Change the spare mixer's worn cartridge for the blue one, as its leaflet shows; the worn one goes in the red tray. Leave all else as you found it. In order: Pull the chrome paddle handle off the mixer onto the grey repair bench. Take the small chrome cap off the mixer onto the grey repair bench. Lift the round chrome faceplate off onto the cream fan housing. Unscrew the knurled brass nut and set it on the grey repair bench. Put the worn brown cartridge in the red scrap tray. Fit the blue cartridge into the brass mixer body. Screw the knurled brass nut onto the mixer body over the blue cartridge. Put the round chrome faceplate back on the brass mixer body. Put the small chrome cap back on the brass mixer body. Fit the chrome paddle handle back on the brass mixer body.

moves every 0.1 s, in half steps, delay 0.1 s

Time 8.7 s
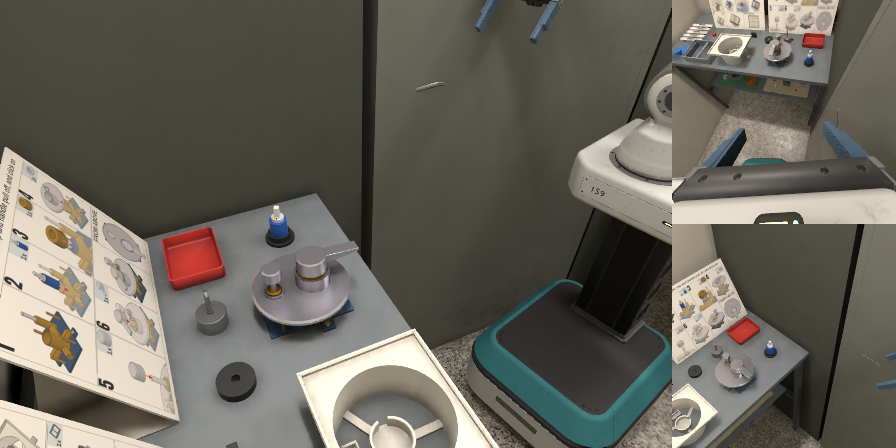C539 R579573488450573453434503575110e671494457

hold
B504500500
B513500500
B525500500
B536500500
B544500499
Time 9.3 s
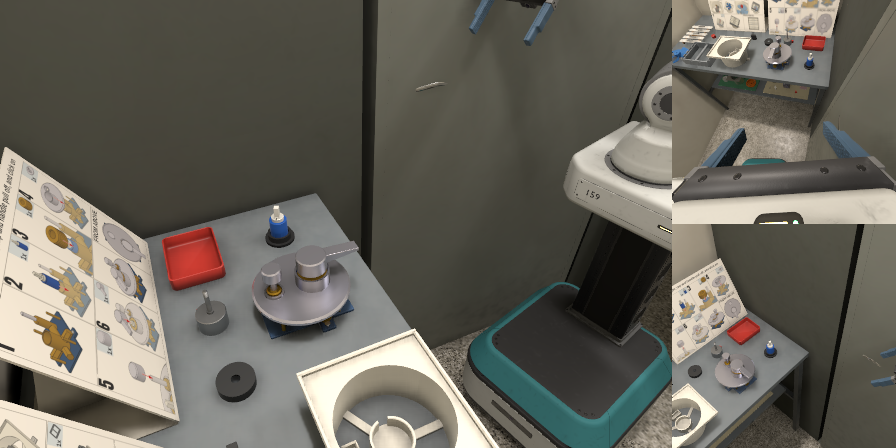C539 R572573483450573453434503575110e664494452

B547500499
B545500499
B538500499
B527500499
B514500499
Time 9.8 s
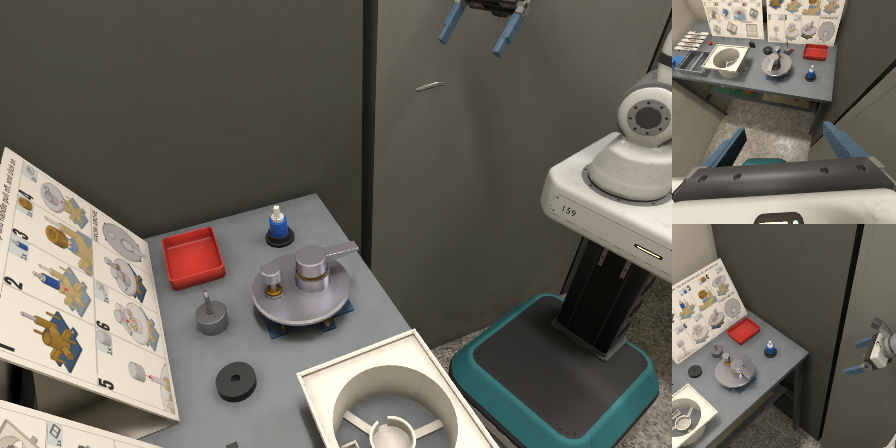C539 R555573470450573453434503575110e648494440

hold
hold
hold
hold
hold
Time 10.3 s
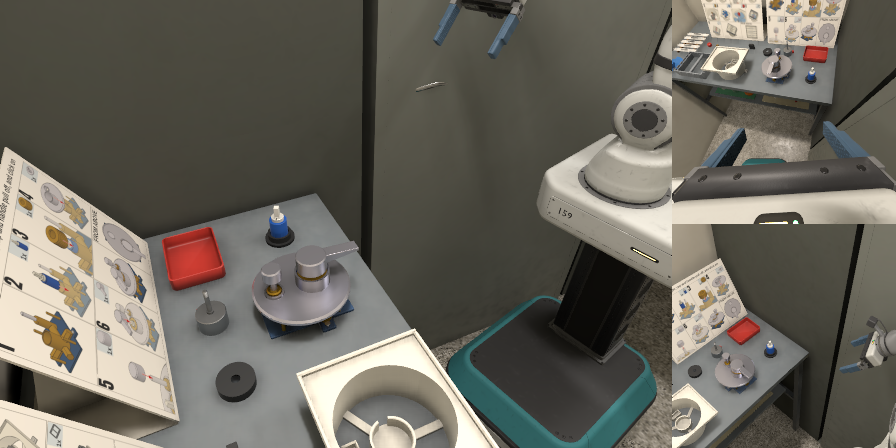C539 R555573470450573453434503575110e647494439

hold
hold
R467508486501500502500 B500500500
R435516472
R410524457499498503500
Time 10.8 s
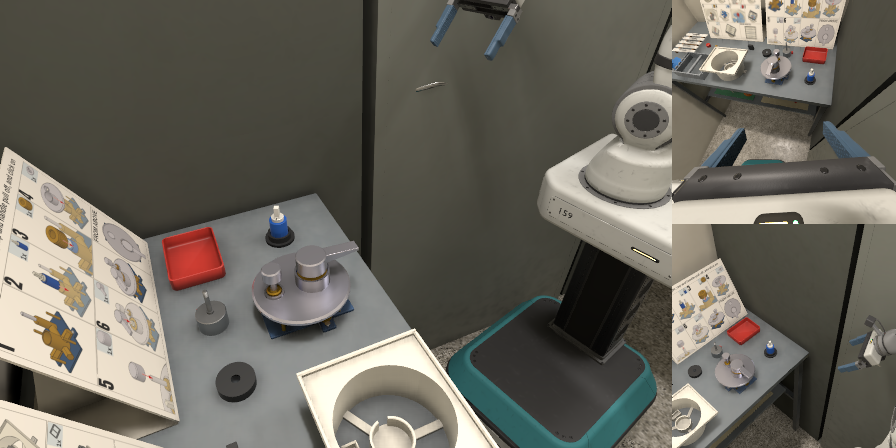C539 R547575466450573453434503575110e645494442

R405526450500498504500
R409530440
R411532435
R417534428501500502500
R424534423
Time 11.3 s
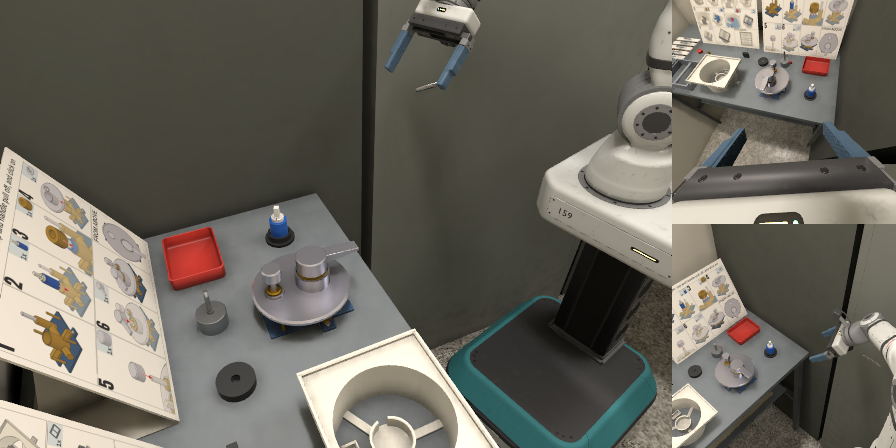C539 R527582452449572453433502574110e632494450

R432536417
R437538412
R442542410500500500500
R449542407502500499500
R457544405504502498500
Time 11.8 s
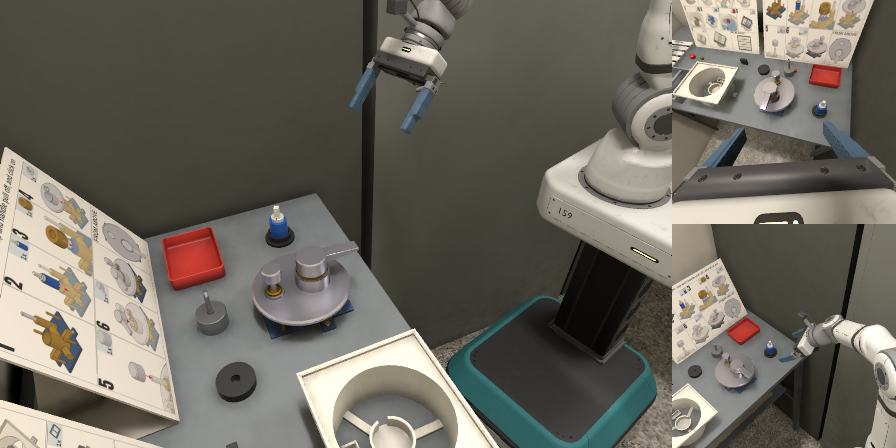C539 R511593428449573454433501574110e617496450

R466544404504502498500
R474540413
R481532429502500499500
R490518458
hold
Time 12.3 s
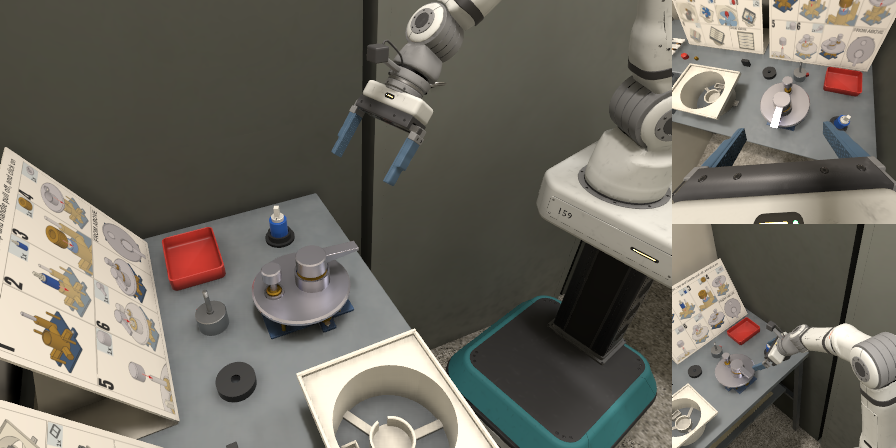C539 R506601411450575456434500575110e607499445

R501500497
hold
hold
R480526485500500500462
R461552467
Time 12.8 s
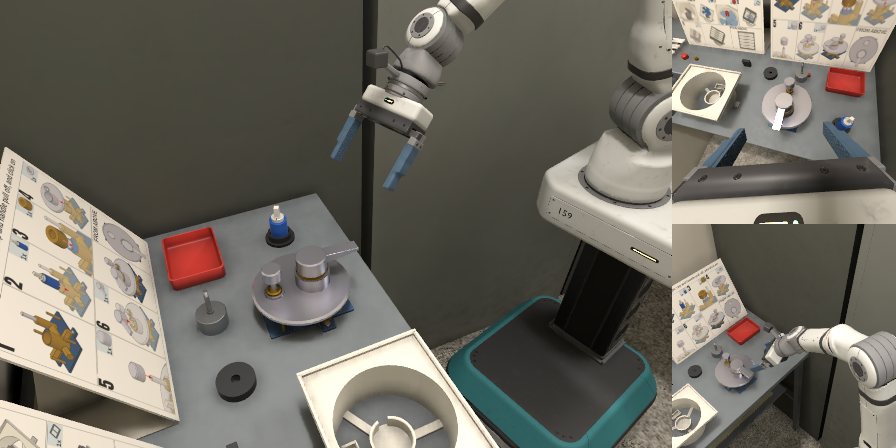C539 R505602410450574456434500575110e605499444

R444578453
R439582448501500502500
R439584448
R440582450
R450570457
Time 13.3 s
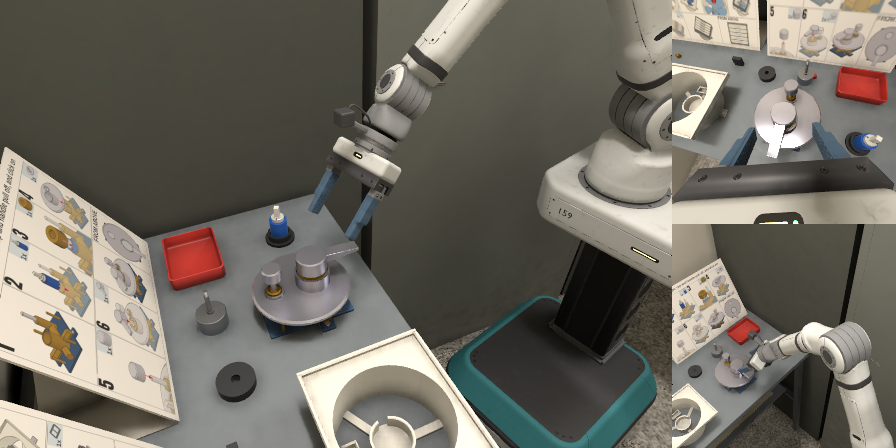C539 R491623398450574456434500575072e583511437

R461552467
R472534477
R480524485
R490512492
hold
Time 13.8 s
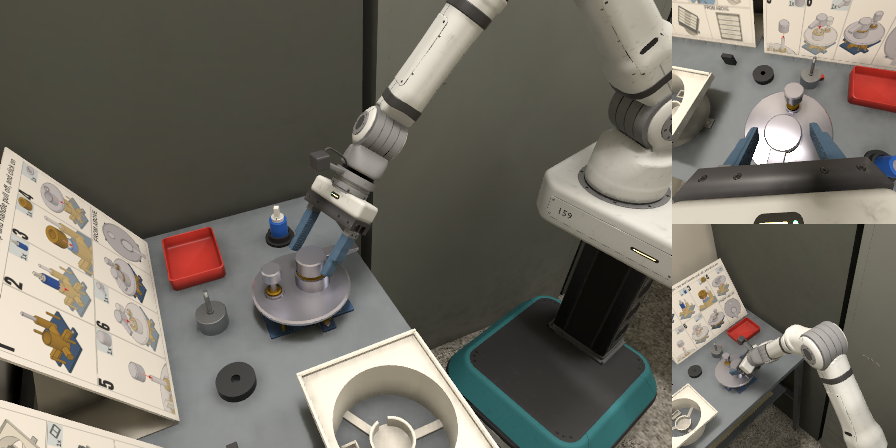C539 R484632392449574456434500575072e574519433

hold
R500498500500500500460
R500500500500500500460
R500500500500500500460
R501500502500498500460
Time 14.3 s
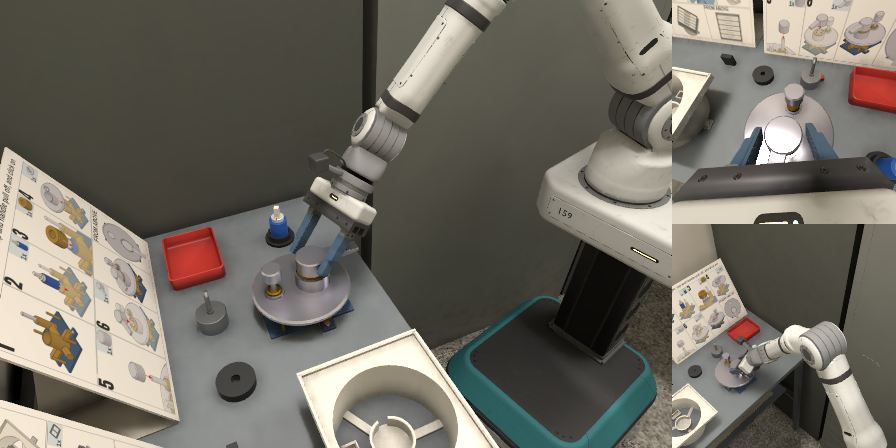C539 R484632392449574456434500575052e574519433

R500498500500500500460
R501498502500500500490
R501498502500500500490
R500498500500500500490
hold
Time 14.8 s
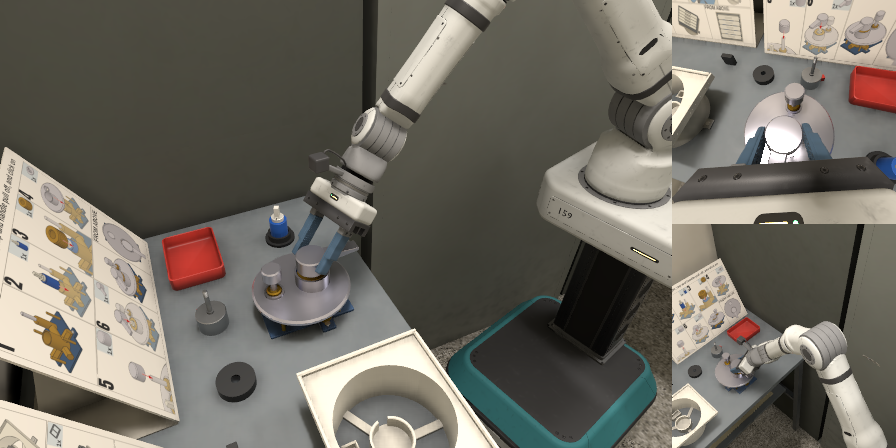C539 R484632392450574456434500575050e574519433

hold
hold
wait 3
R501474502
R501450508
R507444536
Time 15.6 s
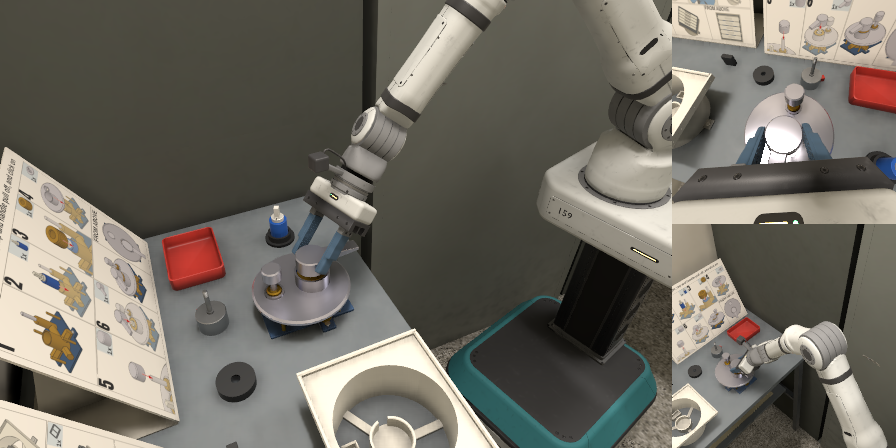C539 R484629392450574456434500575051e576516433

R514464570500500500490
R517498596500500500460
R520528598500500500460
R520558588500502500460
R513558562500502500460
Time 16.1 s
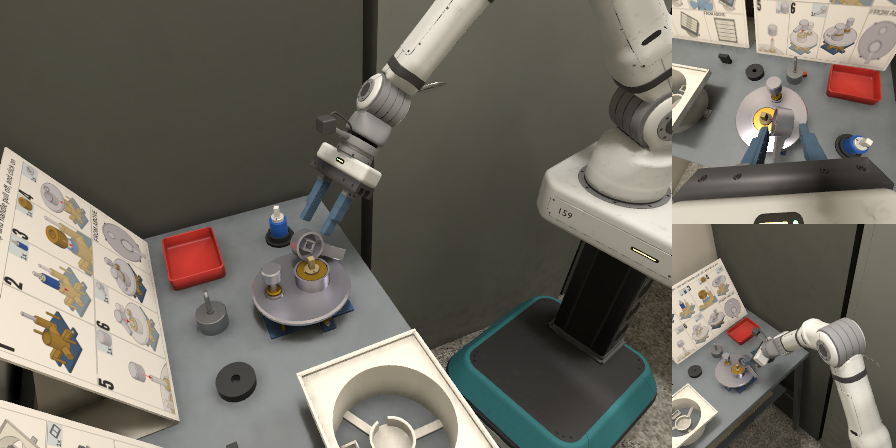C539 R488626411449574456434500575037e578514443

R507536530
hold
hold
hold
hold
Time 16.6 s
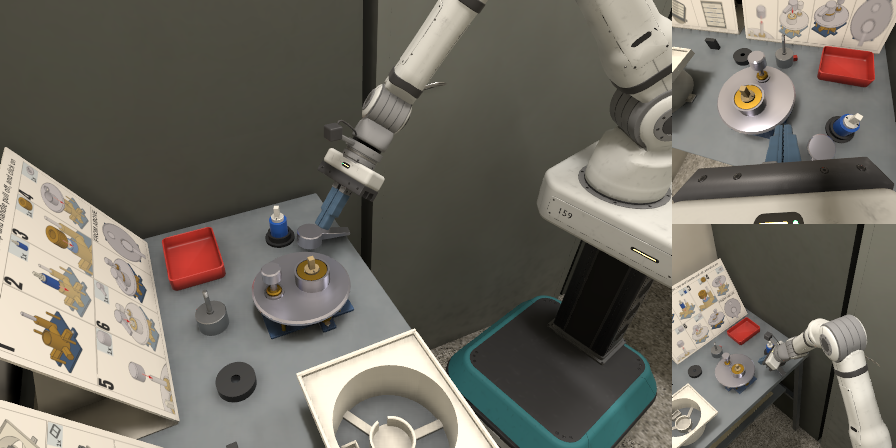C539 R489633417449574456435500576000e576516445

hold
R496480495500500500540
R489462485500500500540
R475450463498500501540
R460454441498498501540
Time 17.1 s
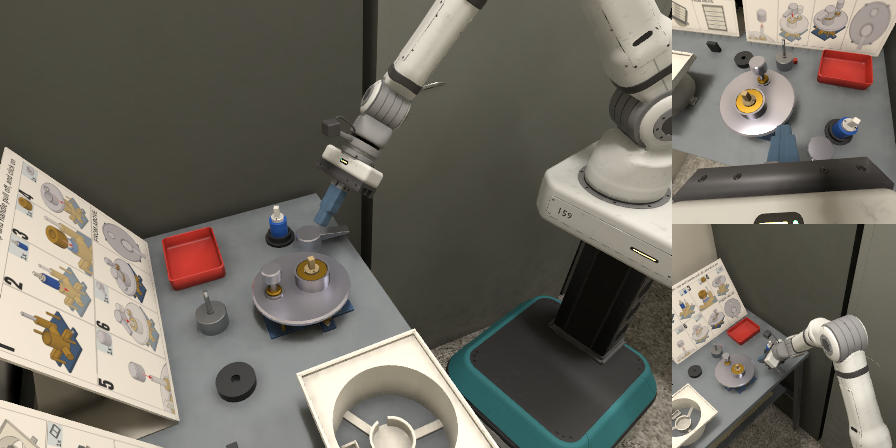C539 R487628415449574456435500576004e578514444

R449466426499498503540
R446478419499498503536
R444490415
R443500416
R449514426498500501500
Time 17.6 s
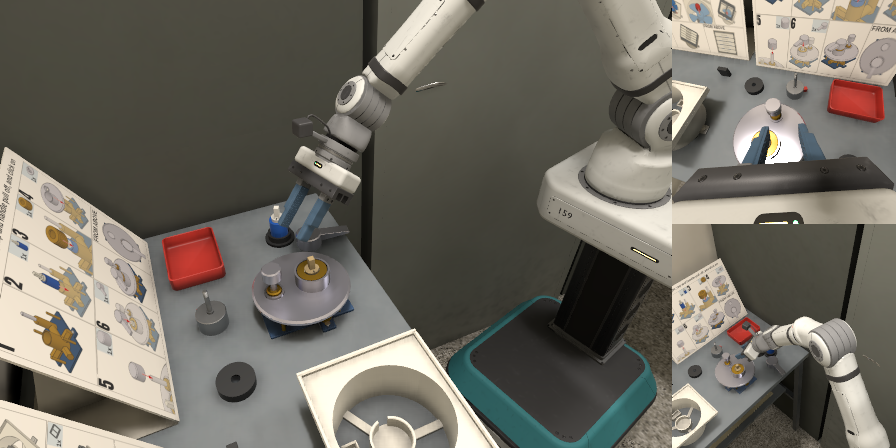C539 R475622395449573455434500575049e573519435

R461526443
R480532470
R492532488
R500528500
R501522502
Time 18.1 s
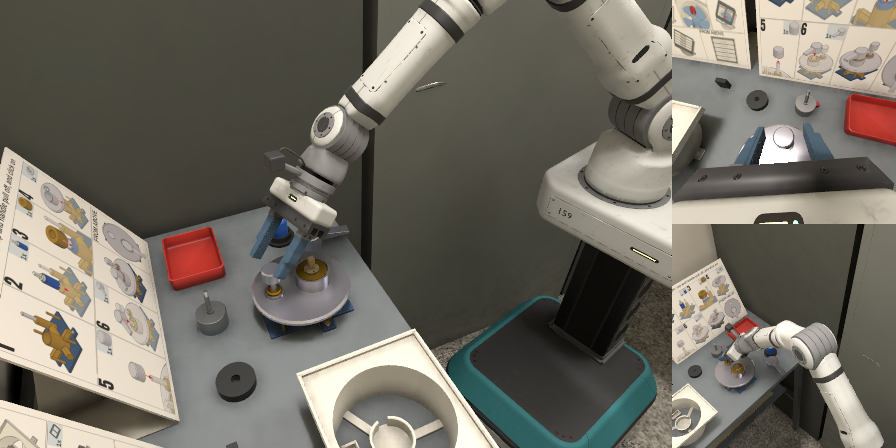C539 R469629385449572454434500575053e567526430

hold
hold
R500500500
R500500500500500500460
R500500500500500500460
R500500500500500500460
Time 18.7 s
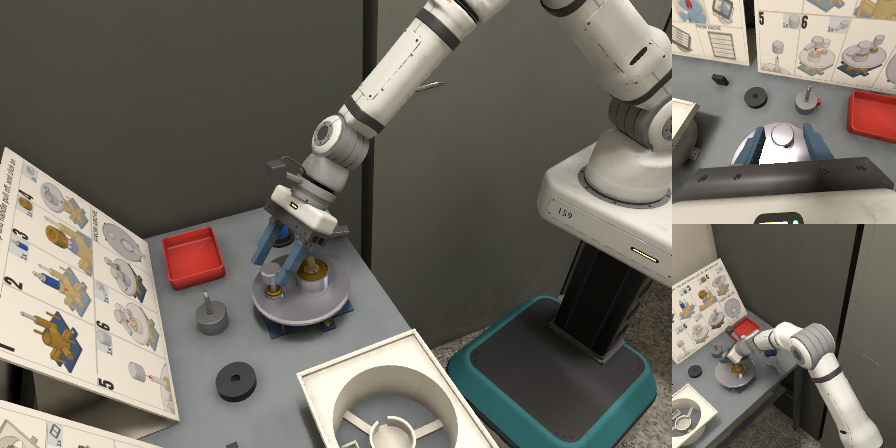C539 R468631385448572454433500575052e566527430

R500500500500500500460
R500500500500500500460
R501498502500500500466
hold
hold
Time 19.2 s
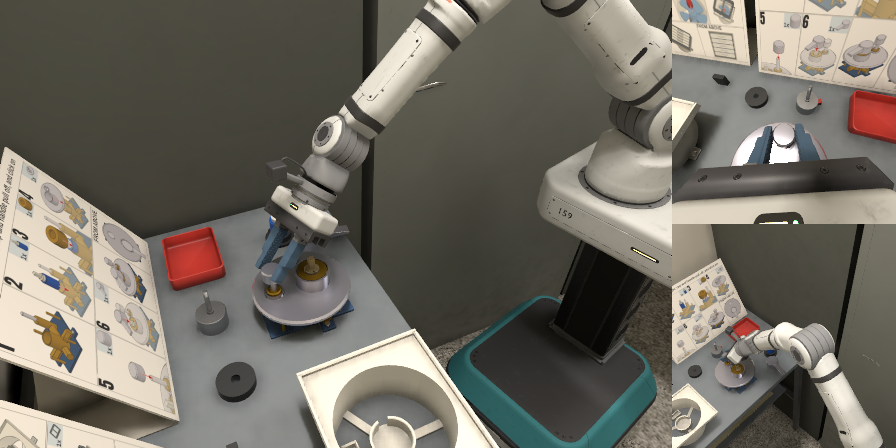C539 R469631385449572454433500574031e566527430

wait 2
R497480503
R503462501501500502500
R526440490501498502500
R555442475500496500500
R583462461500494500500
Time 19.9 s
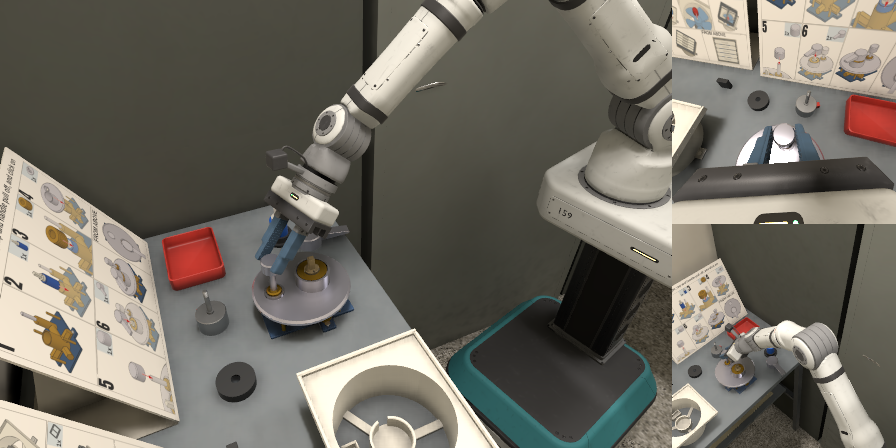C539 R473622383449572453432500574031e573520430

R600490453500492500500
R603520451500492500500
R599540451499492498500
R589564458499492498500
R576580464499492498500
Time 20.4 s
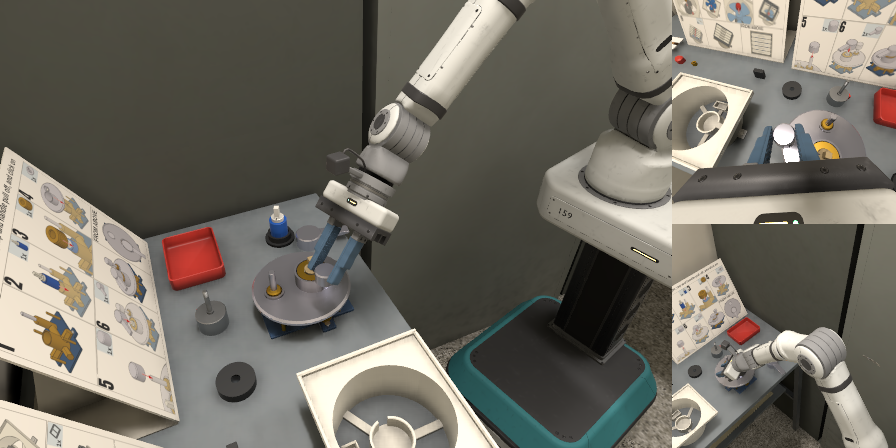C539 R495625373452572451429500570031e582514425

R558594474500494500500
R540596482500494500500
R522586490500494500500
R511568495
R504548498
